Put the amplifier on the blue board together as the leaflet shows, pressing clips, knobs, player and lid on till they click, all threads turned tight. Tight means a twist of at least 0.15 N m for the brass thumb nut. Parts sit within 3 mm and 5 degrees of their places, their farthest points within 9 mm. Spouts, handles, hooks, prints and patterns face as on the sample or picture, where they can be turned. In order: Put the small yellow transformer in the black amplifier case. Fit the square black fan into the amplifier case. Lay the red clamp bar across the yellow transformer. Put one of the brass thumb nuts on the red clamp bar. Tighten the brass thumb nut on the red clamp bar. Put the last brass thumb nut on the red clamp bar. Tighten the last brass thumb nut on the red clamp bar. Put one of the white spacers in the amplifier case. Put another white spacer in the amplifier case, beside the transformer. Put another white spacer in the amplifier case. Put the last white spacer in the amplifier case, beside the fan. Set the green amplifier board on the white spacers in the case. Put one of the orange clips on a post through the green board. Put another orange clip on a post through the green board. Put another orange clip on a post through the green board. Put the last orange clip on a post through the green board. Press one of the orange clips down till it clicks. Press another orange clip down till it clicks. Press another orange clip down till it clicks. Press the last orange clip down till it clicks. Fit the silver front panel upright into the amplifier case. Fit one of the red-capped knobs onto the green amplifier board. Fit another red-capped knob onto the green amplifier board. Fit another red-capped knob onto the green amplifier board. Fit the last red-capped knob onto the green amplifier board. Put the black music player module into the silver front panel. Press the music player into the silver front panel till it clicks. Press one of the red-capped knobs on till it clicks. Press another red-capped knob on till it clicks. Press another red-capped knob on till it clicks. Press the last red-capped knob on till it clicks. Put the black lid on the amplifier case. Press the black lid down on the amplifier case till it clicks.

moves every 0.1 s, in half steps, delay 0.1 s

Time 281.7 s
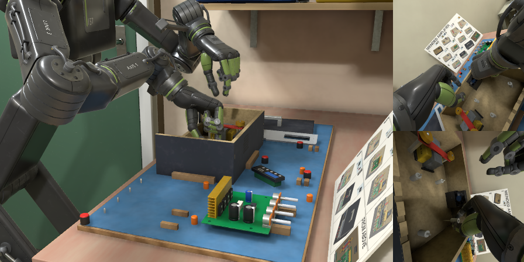C516 R506575477517588456595497532001t515535624i516557625m507545563r490543556l478542551e442530422 L513547506512598487436518575008t515469624i516436625m506456574r490460566l479461560e491538599

R498504500
hold
hold
R500498500
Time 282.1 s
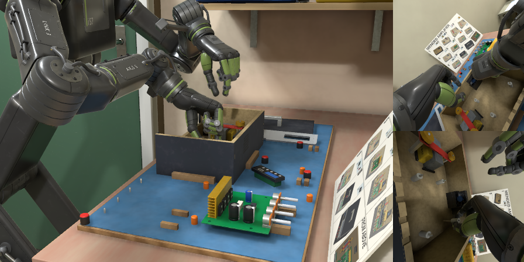C516 R506575477517588456595497532001t515535624i516557625m507545563r490543556l478542551e441530422 L513547506512598487436518575008t515469624i516436625m506456574r490460566l479461560e491538599

R498496500
R498492500
R498490500e505490497
hold
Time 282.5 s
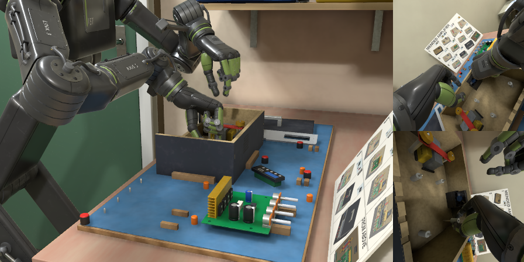C516 R506574477517588456595497531001t515535624i516557625m507545563r490543556l478542551e442529422 L514547506512598487436518575008t515469624i516436625m506456574r490460566l479461560e491538599

hold
hold
R500496500
R500498500502500500500
R500502498
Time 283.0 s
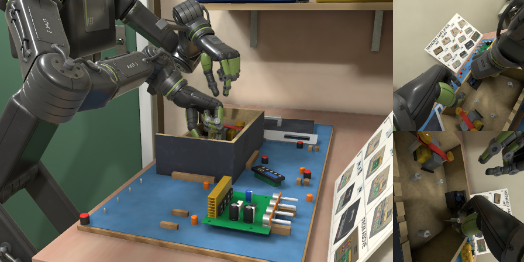C516 R506573477517588456595497531001t515535624i516557625m507545563r490543556l478542551e442528421 L513547506512598487436518575008t515469624i516436625m506456574r490460566l479461560e490538599

R500506498
R500506500
R500506502
R497504504
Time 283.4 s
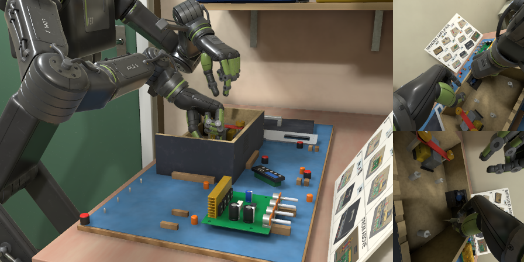C516 R506575476517589457595497531001t515535624i516557625m507545563r490543556l478542551e441528421 L513547506512598487436518575008t515469624i516436625m506456574r490460566l479461560e490538599

hold
hold
hold
R500500502
R500504502
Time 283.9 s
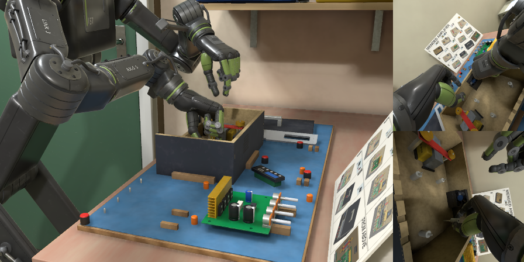C516 R506576477517589457595497531001t515535624i516557625m507545563r490543556l478542551e441529421 L513547506512598487436518575008t515469624i516436625m506456574r490460566l479461560e490538599

R498512502
R498520502
R500524502
R500522502
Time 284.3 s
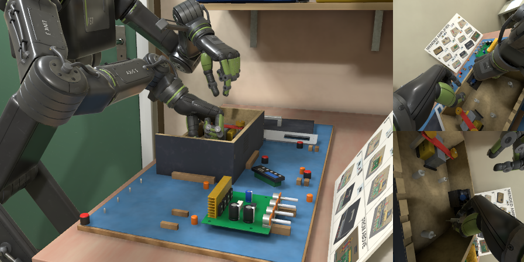C516 R506579477517589457595497531001t515535624i516557625m507545563r490543556l478542551e440530422 L513547506512598487436518575008t515469624i516436625m506456574r490460566l479461560e490538599

R498516502
R500510502t501506498i501494498
R500504502t500502500i500498500
Rt500499500i500501500
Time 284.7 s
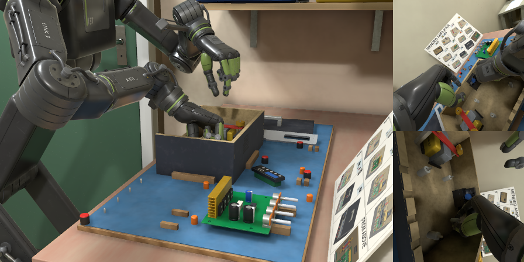C516 R506583477517589457595497531002t515534624i516557625m507545563r490543556l478542551e440531423 L513547506512598487436518575008t515469624i516436625m506456574r490460566l479461560e490538599

Rt500497500i499503500
Rt500497500i499504500
Ri500503500
Ri500503500m500499504r500499504l501498502
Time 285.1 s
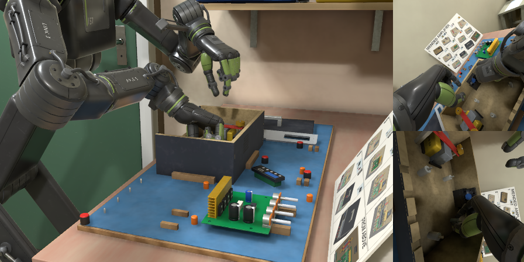C516 R506583477517589457595497531006t515531624i515561626m507545563r490543556l478542551e440531423 L513547506512598487436518575008t515469624i516436625m506456574r490460566l479461560e490538599

Rl500499503
R498494502m500498505r500498507l500498506
R500480502502500502500m500500506
R502464500r500500503l500500503
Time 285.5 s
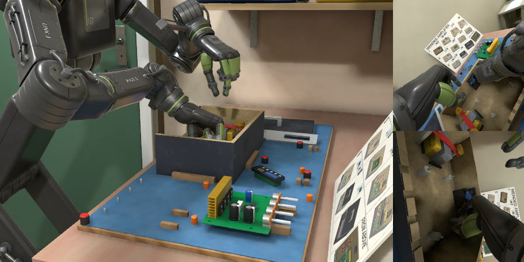C516 R506582477517589457595498531007t515531624i516563626m507543568r490541562l478539556e440531422 L513547506512598487436518575008t515469624i516436625m506456574r490460566l479461560e490538599

R504446501504502501500m500501504r500500502l501500502
R506434501508506501500r500500502
R515422496514510502500m500500502e522468489
R524416489520514503500r500500501l500500501e520462485
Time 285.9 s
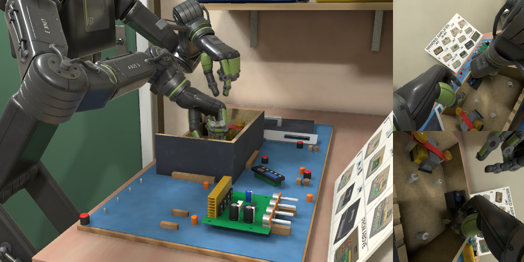C516 R507570477514591461596497528008t515531624i516563626m507544573r490541565l479539559e443526420 L513547506512598487436518575008t515469624i516436625m506456574r490460566l479461560e491538599

R529428478524516499500e503464480
R533448466527516496500 L498496502
R535472454529516494500
R538488445529514492500
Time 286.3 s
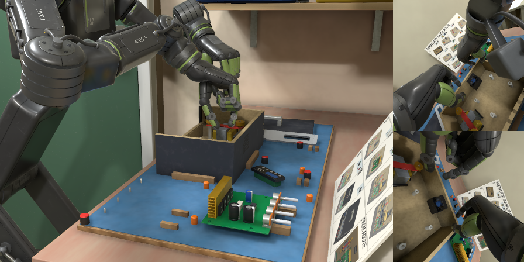C516 R515557471512597477598492516008t515531624i516563626m507543574r490541566l479539560e440519415 L513547506512598487436518575008t515469624i516436625m506456574r490460566l479461560e491538599

R539500441529514492500
R536506445527514492500
R528510460521510493500
R516510476513506496500
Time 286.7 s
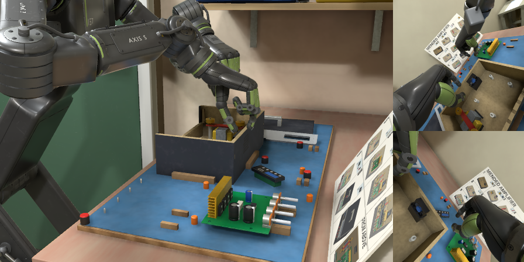C516 R523558460515599496599485503008t515531624i516563626m507543574r490541566l479539560e432516411 L513546506512598487436518575008t515469624i516436625m506456574r490460566l479461560e491538599

R505504491
hold
hold
hold
R500498502
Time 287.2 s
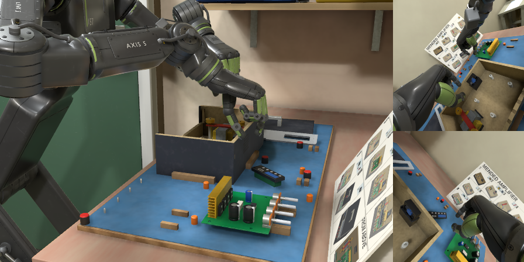C516 R524560458517599500599484501008t515531624i516563626m507543574r490541566l479539560e432516411 L513547506512598487436518575008t515469624i516436625m506456574r490460566l479461560e491538599

Rt500498500i500502500m499500501
Rt500490502i500513502m499501511
Rt500475502i501526502m498512533
Rt500465499i504534499m499541546
Rt500469497i507528497m500554537
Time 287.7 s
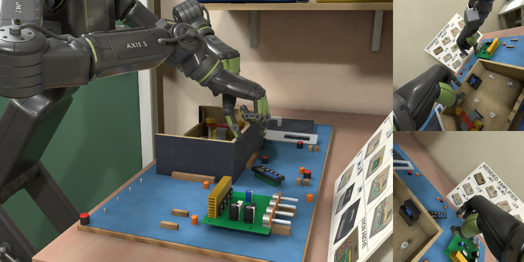C516 R525560457516599500599484501039t515513627i516584628m505549600r490541566l479539560e432516411 L513547506512598487436518575008t515469624i516436625m506456574r490460566l479461560e491538599

Ri507516497m502547515
Rt500492498m502526501
Rm501510499
hold
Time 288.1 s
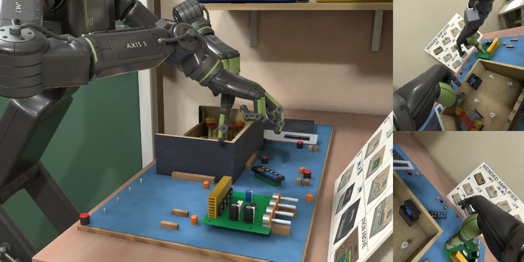C516 R525560457517599499599484501096t515488623i524606624m506605625r490541566l479539560e432516411 L513547506512598487436518575008t515469624i516436625m506456574r490460566l479461560e491538599

Rm500501500
R498492500t500509501i500492501m500495500 L499494504
R496482497500502500500t500508501 L503484507500498500500
R493480489500506502500t500507501i500494500m500495500 L510482512500492500500
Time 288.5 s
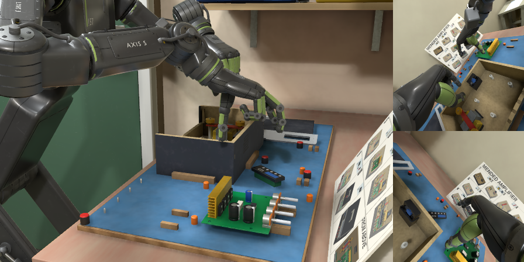C516 R524558457516599500599484500090t515495624i524599625m506602625r490541566l479539560e431515411 L514545506512598487436518575008t515469624i516436625m506456574r490460566l479461560e491538599

R489494474501512504500i500498500m500495500 L521496521500486500500
R484512455501516506500t500504500m500498500 L534512533500478498500
R478524438501522508500t500508501i500496501m500497501r500500498l500500498 L544524543500470498500
R476530428503528510500t500499500i500499500m500498500r500500501l501500500 L552530550500466500500
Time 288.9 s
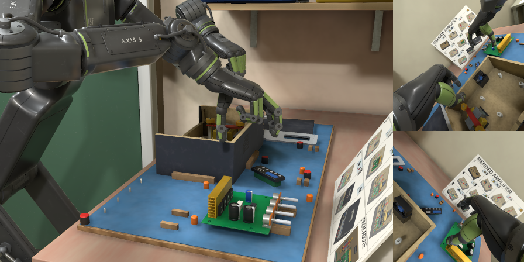C516 R521560448512599499599488489082t515500625i524596626m506598625r490541565l478539559e427513409 L521547512514598489425518564008t515469624i516436625m506456574r490460566l479461560e490539602

R474532424503530510500 L555532552500464500500
R476530428501528510500l500500501 L555530552500466500500
R478526440501522508500i500501500 L552528548498468500500
R486524458501516506500e492490497 L543526540498472498500
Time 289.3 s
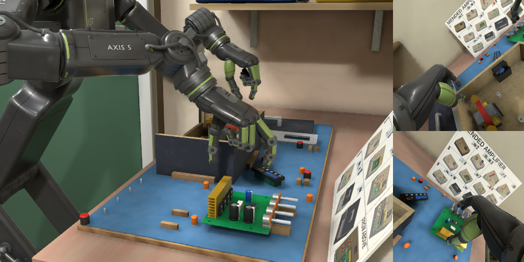C516 R516567432504600499595495469084t515497625i524596625m506596625r490541566l479539560e422511407 L533554523516598492411518543008t515469624i516436625m506456574r490460566l479461560e486541607

R491528477499510504500 L530520531500480498500
R495524491 L516514518500488500500
L507506509500494500500
R498500502
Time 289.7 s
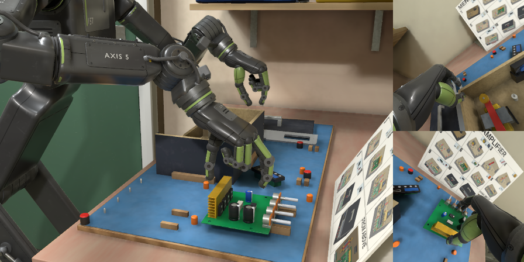C516 R515572428502600498594497465084t515497625i524596625m506596625r490541566l478539560e422511407 L538558527517598494407518533008t515469624i516436625m506456574r490460566l479461560e485542608

hold
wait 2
R500504502 L498498502
R500512502
R498524500
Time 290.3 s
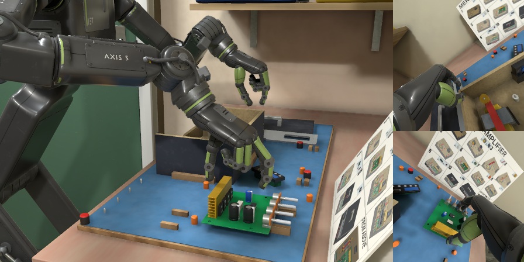C516 R515573429503600498594497465084t515497625i524596625m506596625r490541566l478539560e422511408 L538557527517598494407518533008t515469624i516436625m506456574r490460566l479461560e485542608

R498534500
R500538502
R500536502
R498528502
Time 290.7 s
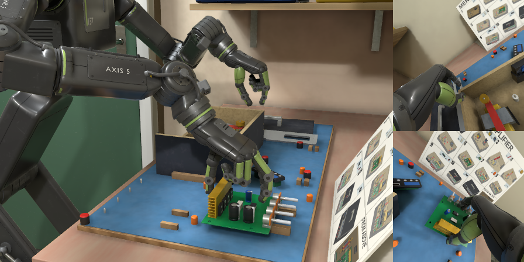C516 R515581428502600498594497465084t515497625i524596625m506596625r490541566l478539560e422515409 L538558527517598494407518533008t515469624i516436625m506456574r490460566l479461560e485542608

R498518502
hold
R498502502
hold
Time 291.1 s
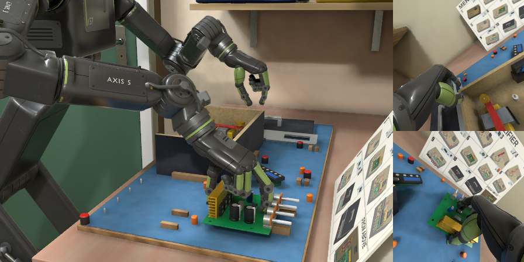C516 R515584428503600498594496465084t515497625i524596625m506597625r490541566l478539560e422516409 L537557527517598494407518533008t515469624i516436625m506456574r490460566l479461560e485542608

Rt500504500i500495500m500494501
hold
Rt500504500i500495500
Rt500499500i500495500m500495500
Ri500495500m500495500
Ri500495500m500495500
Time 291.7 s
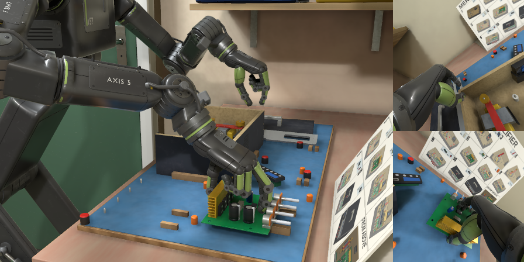C516 R515584428503600498594496465077t515499624i524589625m506593625r490541566l478539560e422516409 L538557527517598494407518533008t515469624i516436625m506456574r490460566l479461560e485542608

Ri500500499m500495500
Ri500501500m500495500
Rm500495500
Rm500495500
Rm500495500
Rm500495501
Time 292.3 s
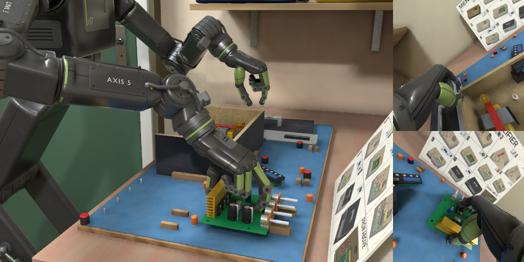C516 R515584428503600498594496465075t515497624i524588625m506587625r490541566l478539560e422516409 L538557527517598494407518533008t515469624i516436625m506456574r490460566l479461560e485542608

Rt500501500m500495501
hold
Rt500501500m500495500
Rt500505501i500498500m500498500r500500499
Rt500510501i500496500m500497500r500500498l500500498
Rm500497500r500500497
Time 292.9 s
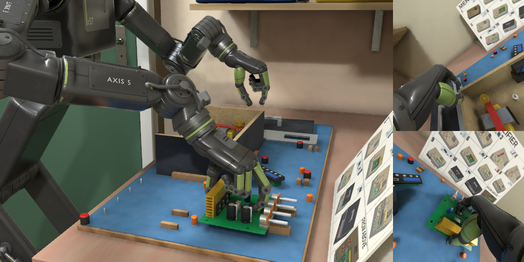C516 R515584428503600498594496465073t515498624i524586625m506585625r490541566l478539559e422516409 L538557527517598494407518533008t515469624i516436625m506456574r490460566l479461560e485542608

Ri500497500m500496500r500500497l501500497
Rm500495500
Rl500501499
R495500503
R495490503
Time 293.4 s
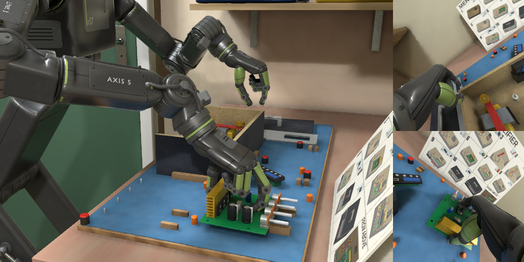C516 R515584428503600498594496465071t515499624i524586625m506585625r490541563l478540556e422516409 L538558527517598494407518533008t515469624i516436625m506456574r490460566l479461560e485542608

R498474502t500509501i500496500r500500499
R500452502t500510501i499496500m500494499l501500499
R499434504500498500500t500510501i499495500m500494499r500501498
R497426508500490500500t500509500i500495500m500495500l500500498
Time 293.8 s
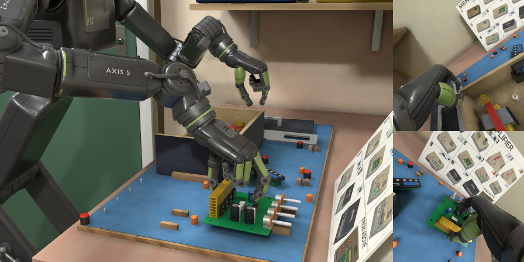C516 R515575428503600498594497465057t515509625i523582625m506579625r490541561l479540556e422512408 L538557527517598494407518533008t515469624i516436625m506456574r490460566l479461560e485542608

R496422512500484500500t500508499i500495500m500495500r499501498
R496434514500478500500t501509498i500494499m500494499
R497464510500484500500t500502499i500495500m500496500r500499506l500499505
Rt500504500i500496500m500497501
